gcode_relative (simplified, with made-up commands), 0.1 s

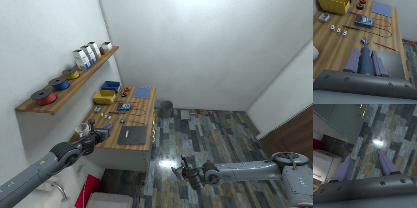R 348 -247 777, 50 0 -87, 0 -100 0, 64. L 705 91 979, 73 -38 -57, -46 -89 1, 30. Base. Head -25 45. Camera 234 -34 1565, 64 -30 -71, -42 -91 0

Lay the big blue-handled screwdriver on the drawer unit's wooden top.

T2 G91 G1 X19.8 Y8.2 Z-11.6 A-1.0 B-2.2 C-0.2 S0.0
